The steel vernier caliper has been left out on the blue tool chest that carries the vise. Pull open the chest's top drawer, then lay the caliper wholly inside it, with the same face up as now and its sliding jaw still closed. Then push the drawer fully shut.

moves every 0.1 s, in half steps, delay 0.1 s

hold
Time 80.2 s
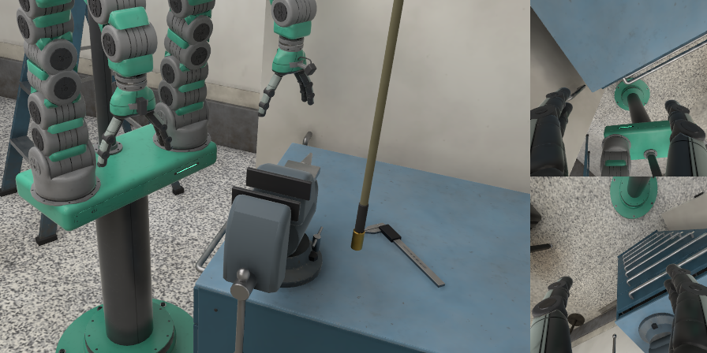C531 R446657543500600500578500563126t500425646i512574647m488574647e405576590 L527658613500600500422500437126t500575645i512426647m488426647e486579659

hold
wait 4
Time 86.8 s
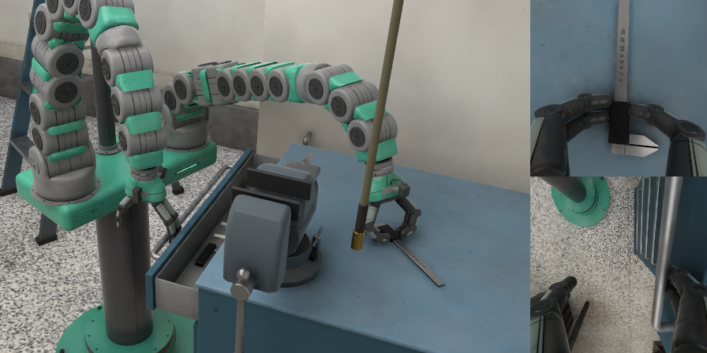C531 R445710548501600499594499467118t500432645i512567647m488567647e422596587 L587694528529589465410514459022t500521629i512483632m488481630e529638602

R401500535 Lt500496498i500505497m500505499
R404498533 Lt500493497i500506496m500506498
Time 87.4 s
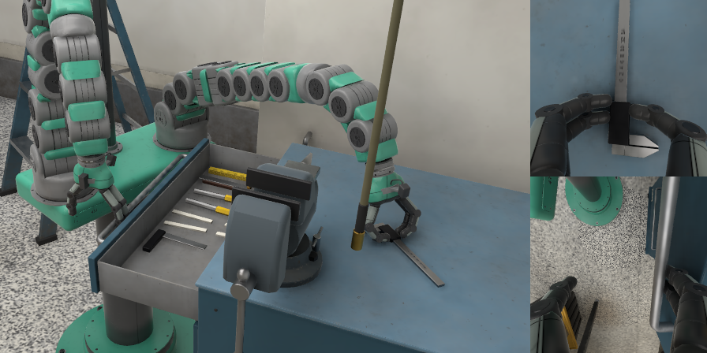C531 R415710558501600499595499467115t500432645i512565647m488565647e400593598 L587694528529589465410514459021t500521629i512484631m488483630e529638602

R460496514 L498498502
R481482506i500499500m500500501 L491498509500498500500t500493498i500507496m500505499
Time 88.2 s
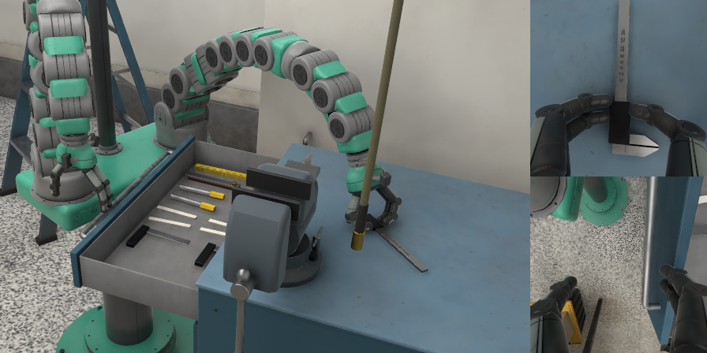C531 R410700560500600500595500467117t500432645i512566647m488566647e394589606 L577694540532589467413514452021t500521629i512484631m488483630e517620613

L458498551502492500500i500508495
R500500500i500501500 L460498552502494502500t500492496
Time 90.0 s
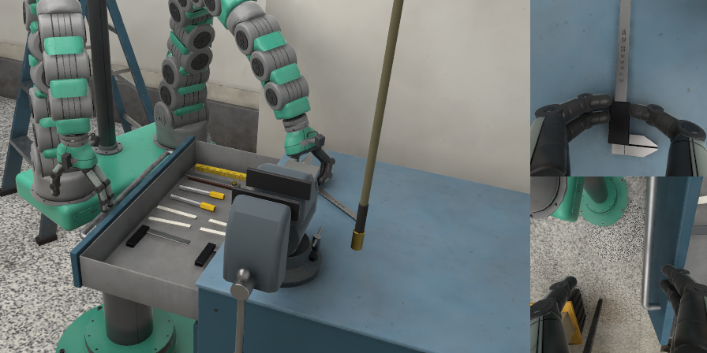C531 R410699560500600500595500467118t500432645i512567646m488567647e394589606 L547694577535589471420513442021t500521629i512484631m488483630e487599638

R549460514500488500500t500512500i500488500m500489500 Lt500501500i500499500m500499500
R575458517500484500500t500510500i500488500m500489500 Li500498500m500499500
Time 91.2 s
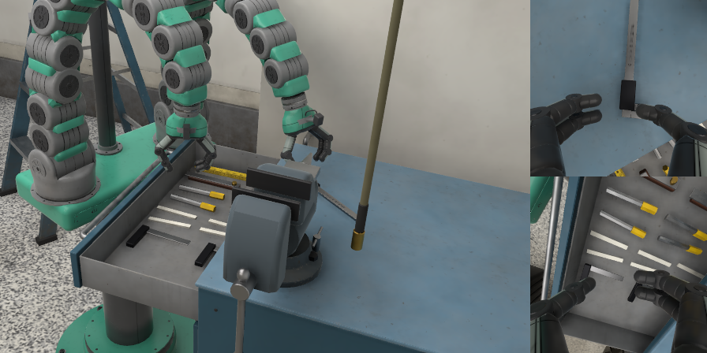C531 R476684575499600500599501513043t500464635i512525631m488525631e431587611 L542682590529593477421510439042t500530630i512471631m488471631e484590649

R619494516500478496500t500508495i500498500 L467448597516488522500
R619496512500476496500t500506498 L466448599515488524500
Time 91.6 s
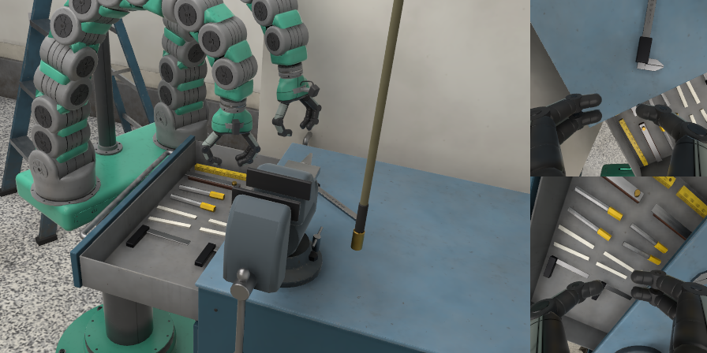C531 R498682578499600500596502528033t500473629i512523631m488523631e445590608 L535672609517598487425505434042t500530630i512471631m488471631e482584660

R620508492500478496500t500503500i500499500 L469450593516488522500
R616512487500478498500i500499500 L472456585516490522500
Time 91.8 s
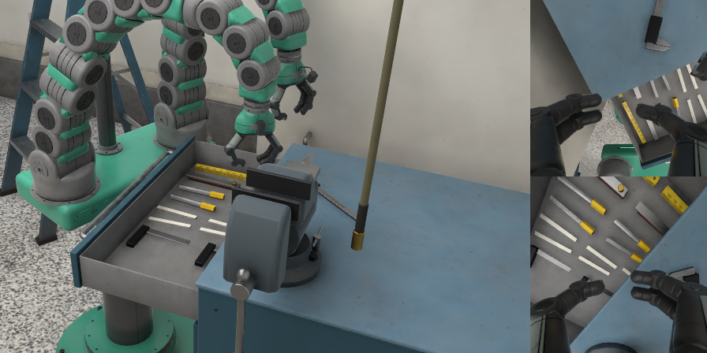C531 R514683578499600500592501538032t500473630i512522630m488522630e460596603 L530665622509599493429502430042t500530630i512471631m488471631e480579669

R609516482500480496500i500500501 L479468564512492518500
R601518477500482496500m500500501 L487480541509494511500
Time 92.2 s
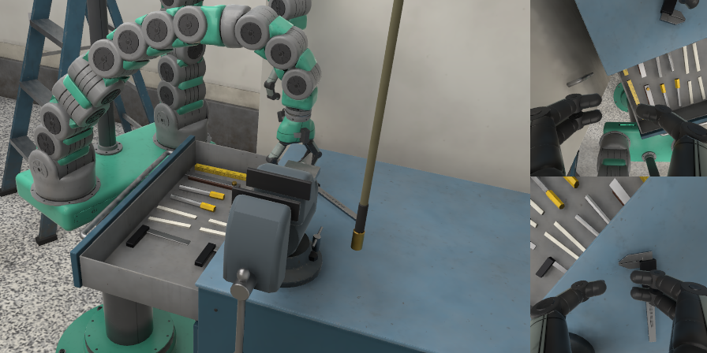C531 R537685575499600500586501551029t500476629i512522631m488522631e478608593 L527660632501600499432500427042t500530630i512471631m488471631e480577674

R577518479500486496500
R556514482500490496500e548548471
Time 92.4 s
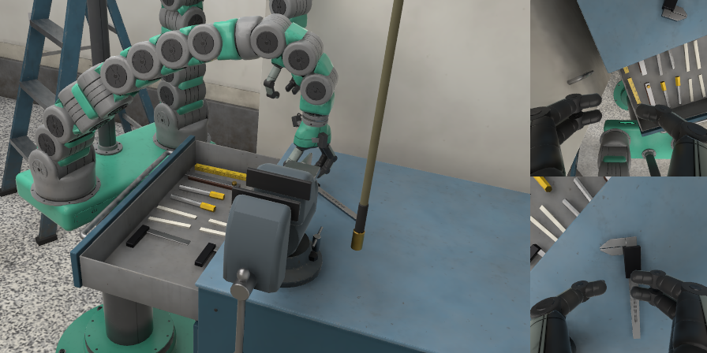C531 R545687573499600500583501555029t500476629i512523631m488522631e485616588 L527660632501600499431500427042t500530630i512471631m488471631e480577674

R536510486500494498500
hold
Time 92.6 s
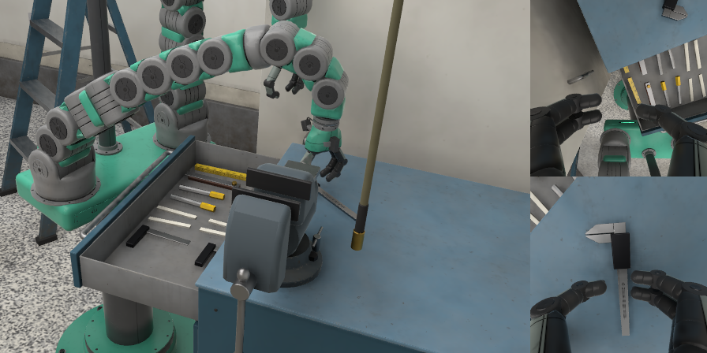C531 R549688572499600500582501557029t500476629i512523631m488522631e487618587 L527660632501600500431500427042t500530630i512471631m488471631e480577674

R505502494
hold
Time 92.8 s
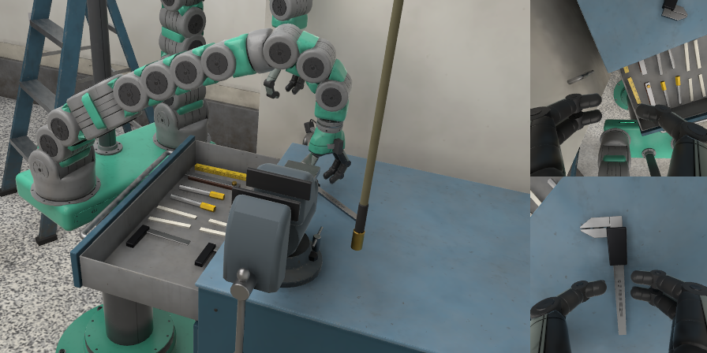C531 R550688571500600500582500558029t500476629i512523631m488522631e489620586 L527660632500600500431500427042t500530630i512471631m488471631e481577674

hold
hold
R500510500
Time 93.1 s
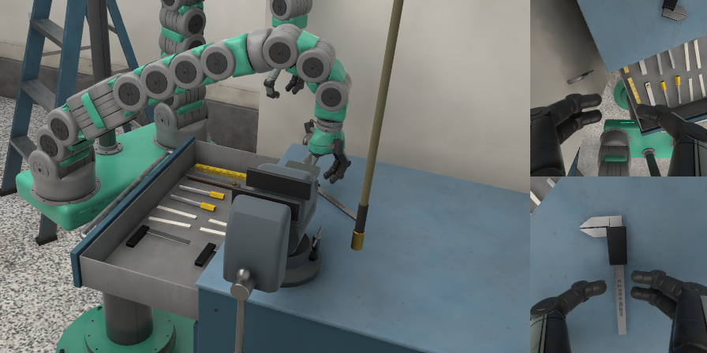C531 R550688571500600500582500558029t500476629i512523631m488522631e489620586 L527660632500600500431500427042t500530630i512471631m488471631e481577674

R500520500
R500524498
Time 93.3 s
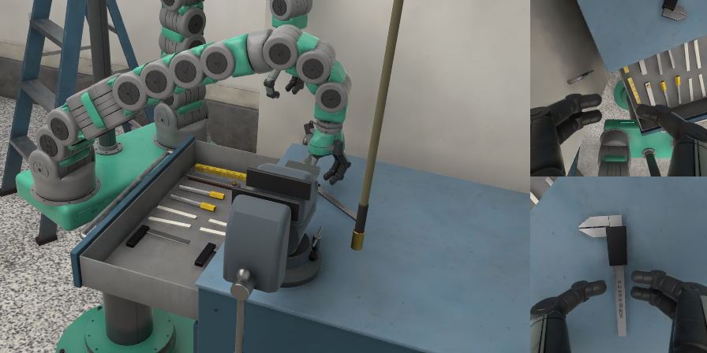C531 R550690571500600500582500558029t500476629i512523631m488522631e489620586 L527660632500600500431500427042t500530630i512471631m488471631e481577674

R500524498
R500524500
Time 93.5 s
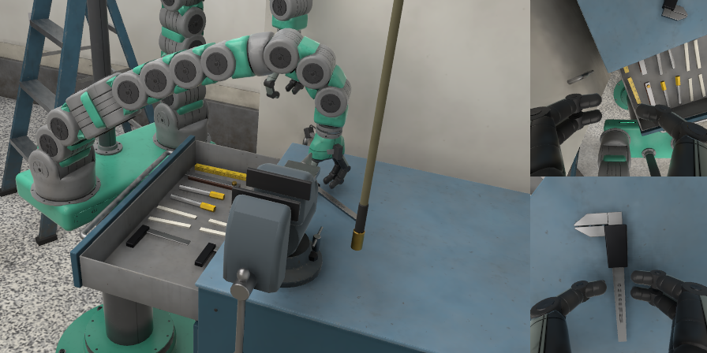C531 R550692571500600500582500558029t500476629i512523631m488522631e489621586 L527660632500600500431500427042t500530630i512471631m488471631e481577674

R500520500
R500510500
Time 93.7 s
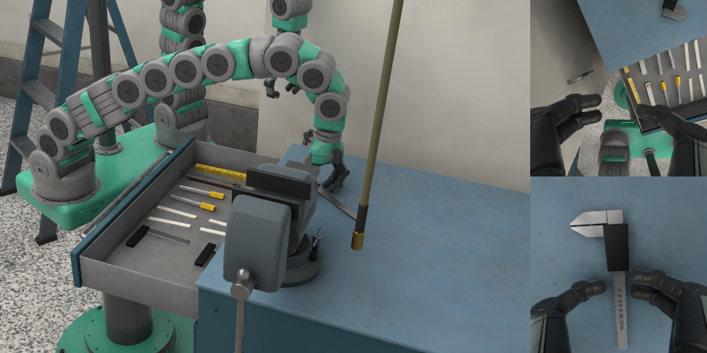C531 R550695571500600500582500558029t500476629i512523630m488522630e489622586 L527660632500600500431500427042t500530630i512471631m488471631e481577674

hold
hold
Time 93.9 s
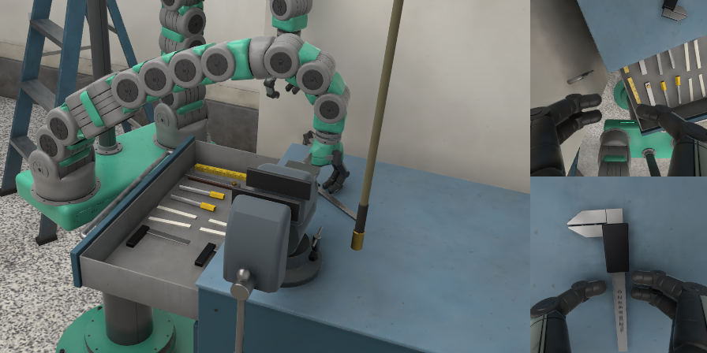C531 R550695571500600500582500558028t500476629i512523630m488522630e489621587 L527660632500600500431500427042t500530630i512471631m488471631e481577674

Rt500505500i500495500m500495500
hold
hold
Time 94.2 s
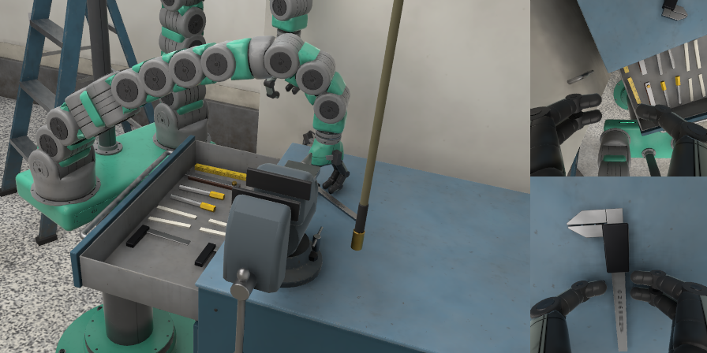C531 R550695571500600500582500558025t500479629i512521630m488520630e489621587 L527660632500600500431500427042t500530630i512471631m488471631e481577674

Rt500503500i500496500m500496500
Ri500496501m500496501
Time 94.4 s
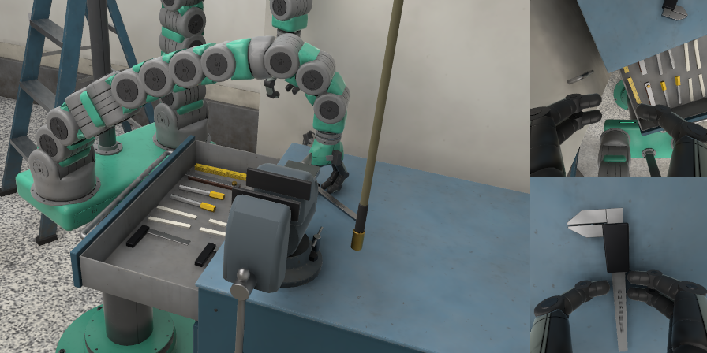C531 R550695571500600500582500558019t500481629i512518630m488517630e489621587 L527660632500600500431500427042t500530630i512471631m488471631e481577674

Rt500502501i500496501m500496501
Rt500503500i500496500m500500501
Rt500504500i500495500m500501500
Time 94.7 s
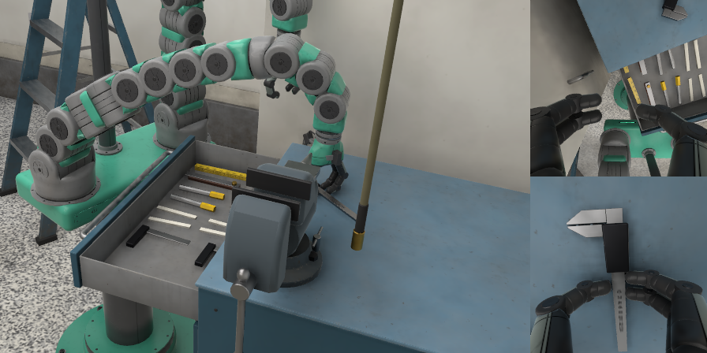C531 R550695571500600500582500558013t500484629i512514630m488515631e489621587 L527660632500600500431500427042t500530630i512471631m488471631e481577674

Rt500504500i500499500
Rt500502499i500497499m500496499
Rt500506496i500494497m500492497
Rt500509494i500490495m500490496
R500498500
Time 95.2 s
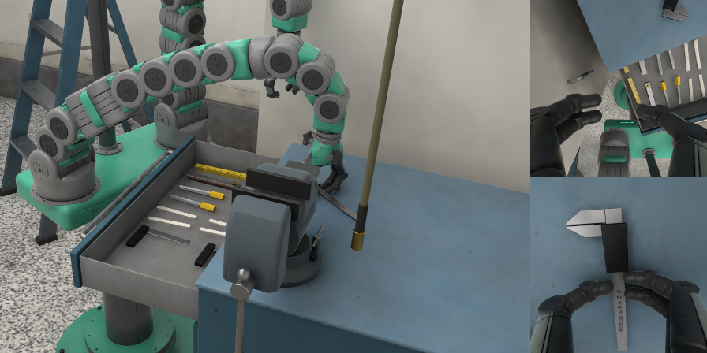C531 R550695571500600500582500558010t500485629i512513630m488513630e489621587 L527660632500600500431500427042t500530630i512471631m488471631e481577674

R500490500t500510494m500491496
R498480500i500490496
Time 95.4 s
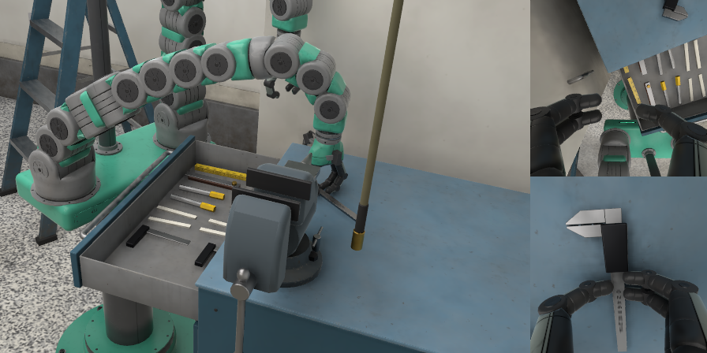C531 R550695571500600500582500558010t500485629i512513630m488513630e489621587 L527660632500600500431500427042t500530630i512471631m488471631e481577674

R496472502t500511494m500491496
R496472504t500511493
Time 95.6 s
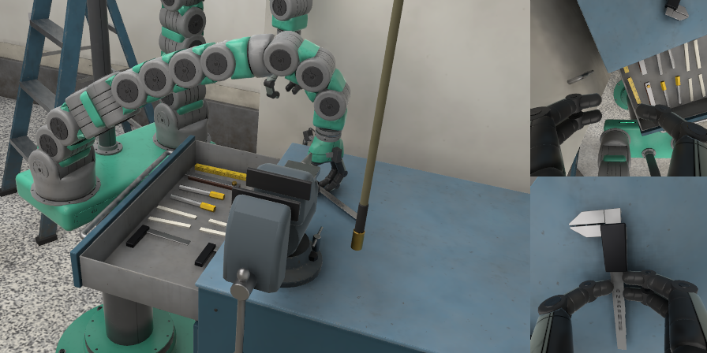C531 R550693571500600500582500558010t500485630i512512630m488512630e489621586 L527660632500600500431500427042t500530630i512471631m488471631e481577674

R494474503
R494482501
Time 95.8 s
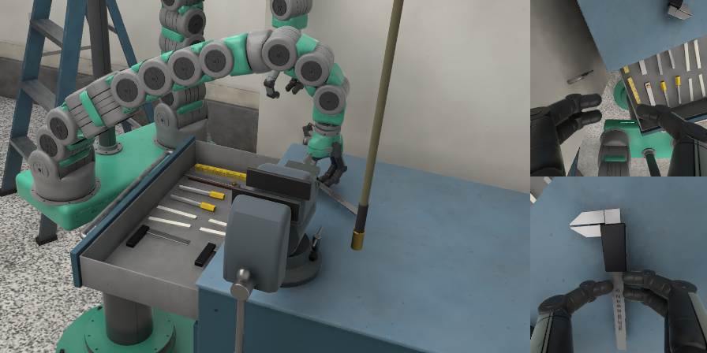C531 R549689572500600500582500558010t500485630i512512631m488512631e488619587 L527660632500600500431500427042t500530630i512471631m488471631e481577674

hold
R500498500
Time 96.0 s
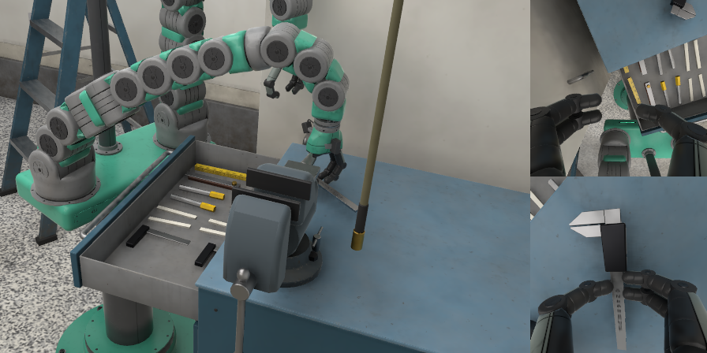C531 R549688572500600500582500558010t500485630i512512631m488512631e488618587 L527660632500600500431500427042t500530630i512471631m488471631e481577674

hold
hold
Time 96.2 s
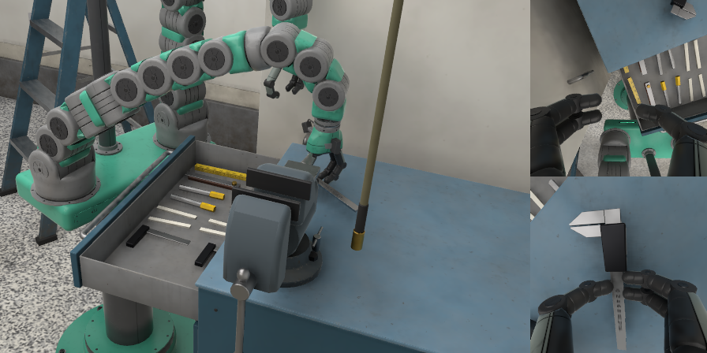C531 R549688572500600500582500558010t500485630i512512631m488512631e488619587 L527660632500600500431500427042t500530630i512471631m488471631e481577674

R485500506500496500500
R466498512500494500500
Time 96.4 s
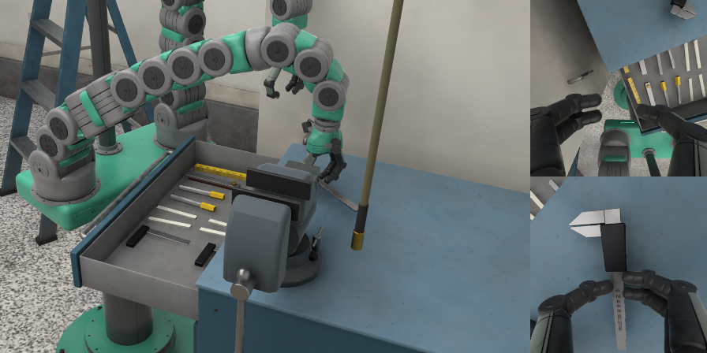C531 R547689572500600500581500559010t500485630i512512631m488512631e487617588 L527660632500600500431500427042t500530630i512471631m488471631e481577674

R445494520500492500500
R431496524500490500500
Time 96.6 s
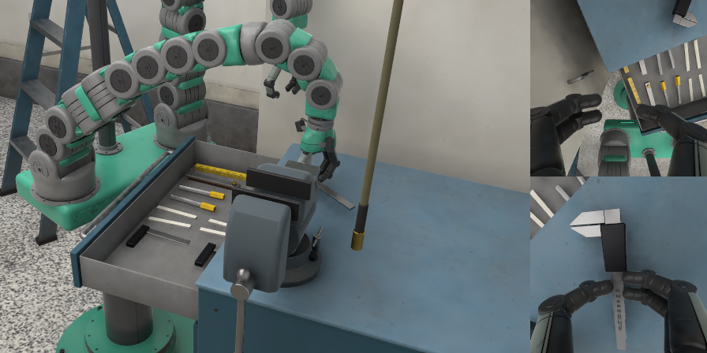C531 R542688574501600500579500561010t500485630i512512631m488512631e481612591 L527660632500600500431500427042t500530630i512471631m488471631e481577674

R414496530500488502500
R406494533500486502500
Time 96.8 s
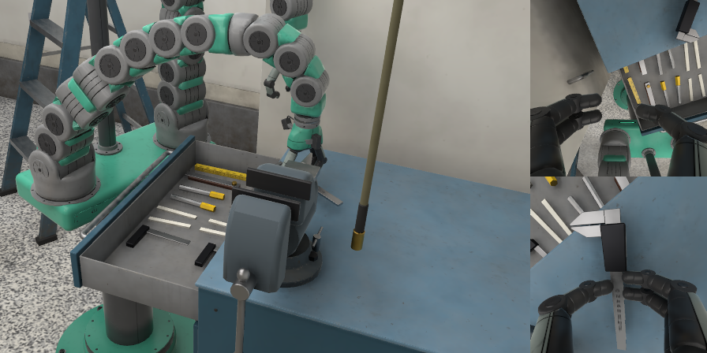C531 R533688577500600500577500564010t500485630i512512631m488512631e474605597 L527660632500600500431500427042t500530630i512471631m488471631e481577674

R402492533500486502500
R392494532500484502500
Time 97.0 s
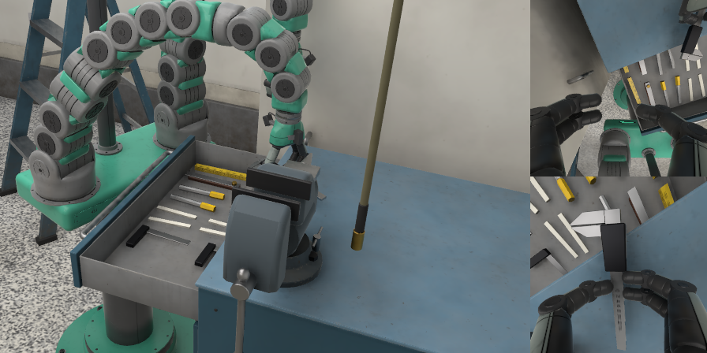C531 R522688581501600500573499568010t500485630i512512631m488512631e465599602 L527660632500600500431500427042t500530630i512471631m488471631e481577674

R387494519500482502500
R383494499500480502500
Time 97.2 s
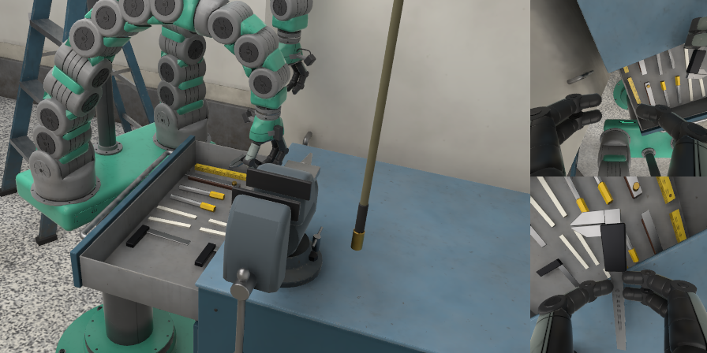C531 R509688583501600500568499573010t500485630i512512631m488512631e454595607 L527660632500600499431500427042t500530630i512471631m488471631e481577674

R388496473500480504500
R397500448500480504500
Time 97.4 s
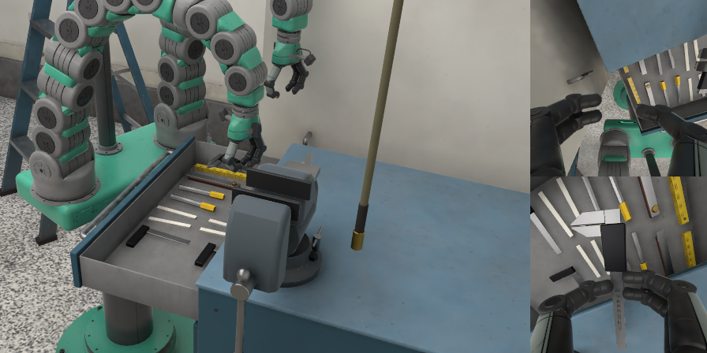C531 R497688580501600500563500578010t500485630i512512631m488512631e444591606 L527660632500600499431500427042t500530630i512471631m488471631e481577674

R410502427502480504500
R422504412502482502500
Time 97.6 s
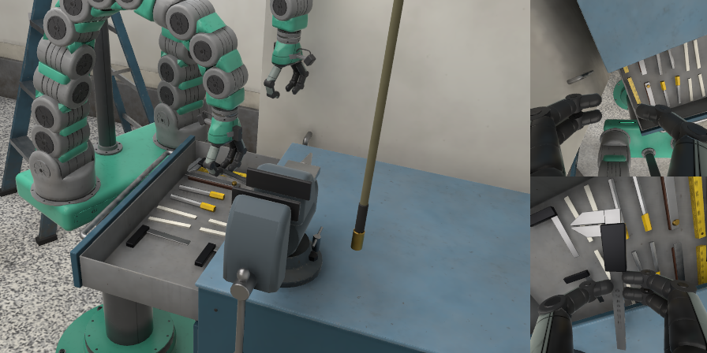C531 R489688575501600500558500581010t500485630i512512631m488512630e440590604 L527660632500600499431500427042t500530630i512471631m488471631e481577674

R427504403500482502500
R431504397498482502500
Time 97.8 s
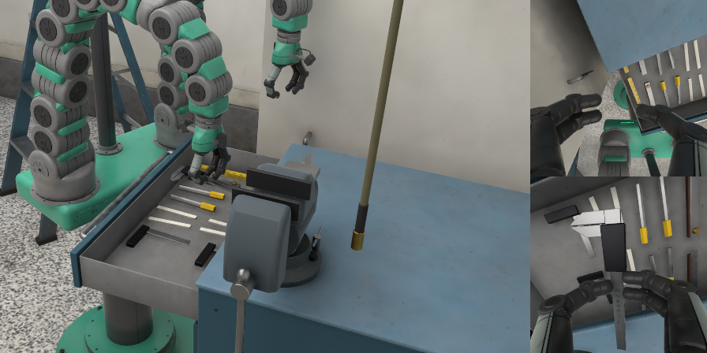C531 R479689563501600501551499586010t500485630i512512631m488512630e431589592 L527660632500600499431500427042t500530630i512471631m488471631e481577674

R436502396498484502500
R436504396498484502500
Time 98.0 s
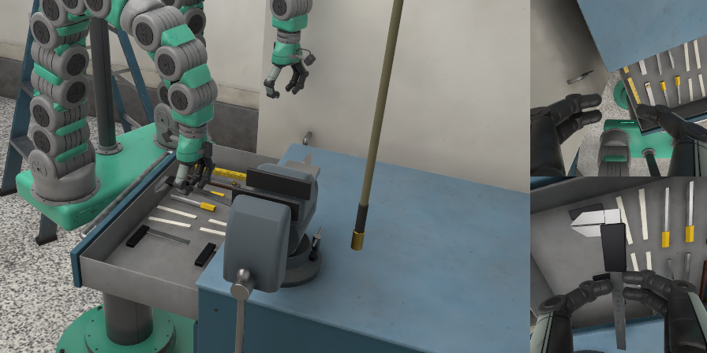C531 R472689552501600501545499589010t500485630i512512631m488512630e426589584 L527660632500600499431500427042t500530630i512471631m488471631e481577674

R434504396498484502500
R434506396498484502500
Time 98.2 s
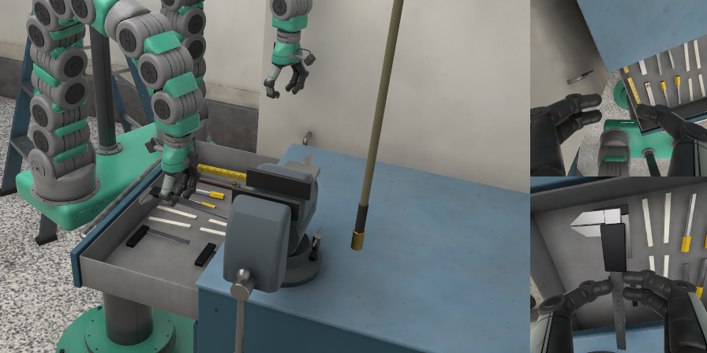C531 R465690541500600501540499592010t500485630i512512631m488512630e421590576 L527660632500600499431500427042t500530630i512471631m488471631e481577674

R442524411498486502500e471518440
R457558437498492502500e490530450
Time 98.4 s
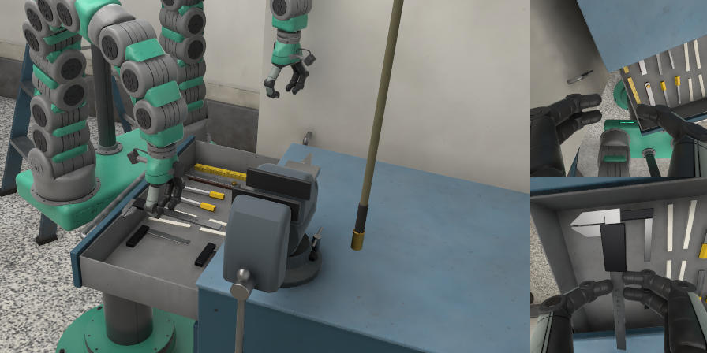C531 R458692532500600501534499594010t500485630i512512631m488512630e417592569 L527660632500600499431500427042t500530630i512471631m488471631e481577674

R476582463498496502500e505540458
R490592483e518544466
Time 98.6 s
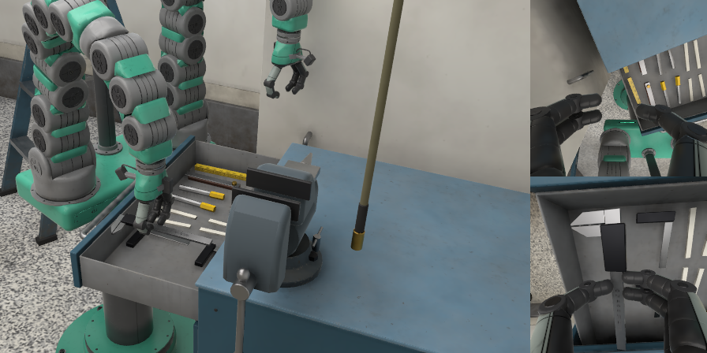C531 R456701528500600501533499594010t500485630i512512631m488512630e417596564 L527660632500600499431500427042t500530630i512471631m488471631e481577674

R497590492e523542472
R498582498e523540476
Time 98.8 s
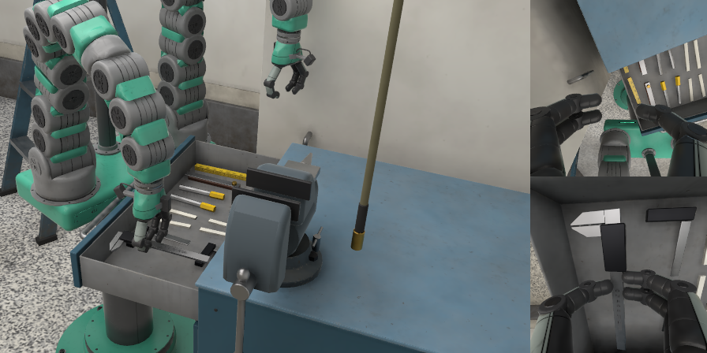C531 R455711527500600501533500595010t500485630i512512631m488512630e420601561 L527660632500600500431500427042t500530630i512471631m488471631e481577674

R500566498e520534480
R500544496e514524485
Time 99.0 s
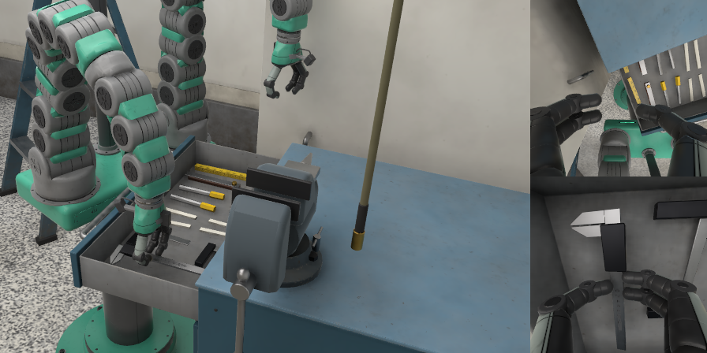C531 R455719527499600500533500595010t500485630i512512631m488512630e422605558 L527660632500600500431500427042t500530630i512471631m488471631e481577674

R500530496e509518489
R500524500e507514493
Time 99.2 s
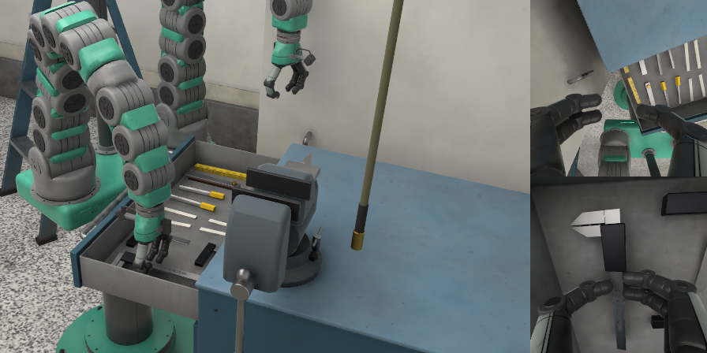C531 R455722527500600500533500594010t500485630i512512631m488512630e423607557 L527660632500600500431500427042t500530630i512471631m488471631e481577674

R500516500e504508496
Re502504498
